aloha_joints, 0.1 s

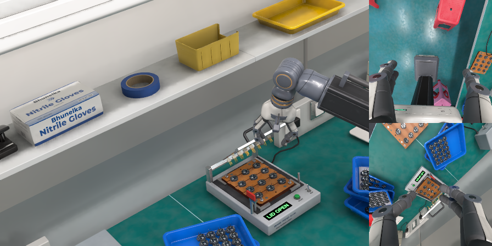R joints 63 111 157 -8 -95 -18, 294 -727 428, 0 -30 -95, 69 -70 22, 46, tips 0 -38 146, 12 26 147, -12 26 147. L joints -25 114 176 0 -114 115, 546 -62 454, 0 0 -100, 0 -100 0, 126, tips 0 75 145, 12 -74 147, -12 -74 147. Torso joints 701. Camera 1216 274 1350, -46 -72 -53, -80 59 -11
[-0.436, 1.982, 0.176, 0.000, -1.983, 2.006, 1.00, 0.000, 0.075, 0.145, 0.012, -0.074, 0.147, -0.012, -0.074, 0.147, 1.106, 1.929, 0.157, -0.133, -1.655, -0.319, 0.37, 0.000, -0.038, 0.146, 0.012, 0.026, 0.147, -0.012, 0.026, 0.147, 0.701]

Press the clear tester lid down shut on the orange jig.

[-0.436, 1.982, 0.176, 0.000, -1.983, 2.006, 1.00, 0.000, 0.075, 0.145, 0.012, -0.074, 0.147, -0.012, -0.074, 0.147, 1.158, 1.900, 0.166, -0.144, -1.562, 0.115, 0.25, 0.000, -0.026, 0.146, 0.012, 0.022, 0.147, -0.012, 0.022, 0.147, 0.701]
